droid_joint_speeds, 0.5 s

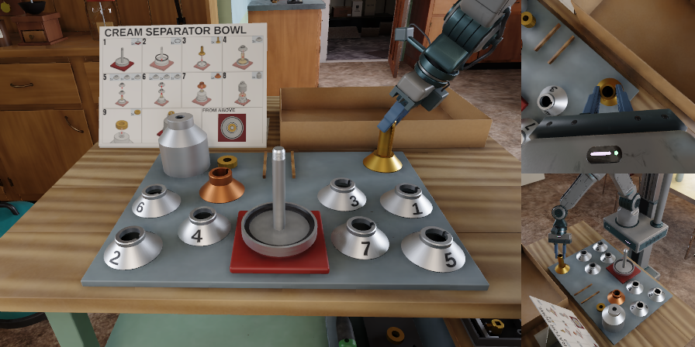R joints -15 29 -19 104 53 39 93, 634 91 107, 34 37 -87, 73 -68 0, 28. Torso joints 459. Base. Camera -69 308 393, 87 6 -50, 5 -100 -3

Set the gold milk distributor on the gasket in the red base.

[-0.09, -0.14, -0.05, 0.02, -0.14, 0.09, 0.13, 0.83, 0.000, 0.000, 0.000, 0.000]
